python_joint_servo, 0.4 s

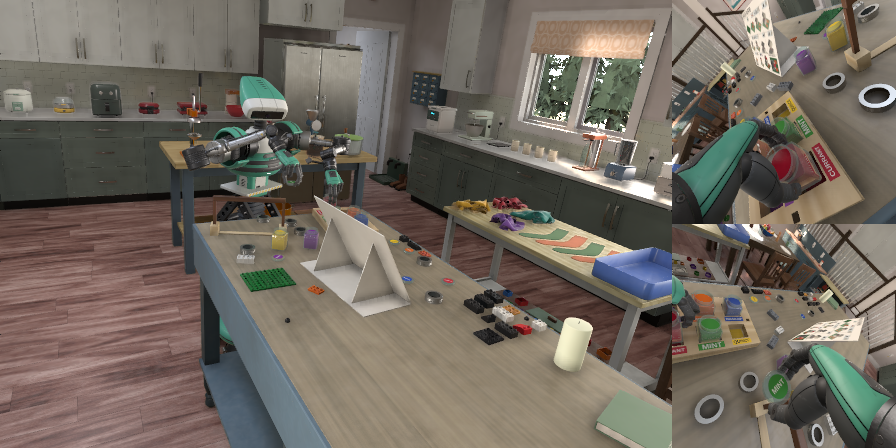R joints 92 77 -65 125 76 -85 47, 439 -269 225, 0 0 -100, 100 0 0, 43, tips 15 17 124, 24 77 125, 7 74 125, -10 43 56, -22 42 51. L joints 90 34 -86 108 64 -63 40, 481 -18 101, 2 1 -100, -78 62 -1, 50, tips 15 -12 125, 24 -78 126, 6 -78 126, -10 -43 56, -22 -41 51. Torso joints 327. Base. Camera 1651 -1833 770, -49 80 -34, 83 55 8
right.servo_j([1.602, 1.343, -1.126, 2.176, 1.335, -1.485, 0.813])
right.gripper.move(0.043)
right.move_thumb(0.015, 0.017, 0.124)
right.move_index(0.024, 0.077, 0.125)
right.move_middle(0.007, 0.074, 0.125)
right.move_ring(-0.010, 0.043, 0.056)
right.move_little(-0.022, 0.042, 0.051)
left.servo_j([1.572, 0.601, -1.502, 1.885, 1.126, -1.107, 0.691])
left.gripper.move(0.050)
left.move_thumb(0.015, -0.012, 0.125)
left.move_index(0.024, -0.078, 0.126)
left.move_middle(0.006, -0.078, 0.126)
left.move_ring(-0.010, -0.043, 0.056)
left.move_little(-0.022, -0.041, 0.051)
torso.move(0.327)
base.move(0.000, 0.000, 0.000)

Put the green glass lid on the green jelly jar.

right.gripper.move(0.028)
right.move_thumb(0.017, 0.035, 0.121)
right.move_index(0.022, 0.066, 0.124)
right.move_middle(0.007, 0.068, 0.124)
right.move_little(-0.021, 0.041, 0.051)
left.servo_j([1.553, 0.602, -1.512, 1.885, 1.102, -1.093, 0.697])
left.gripper.move(0.035)
left.move_thumb(0.017, -0.039, 0.120)
left.move_index(0.023, -0.064, 0.124)
left.move_middle(0.005, -0.064, 0.122)
left.move_little(-0.021, -0.041, 0.051)
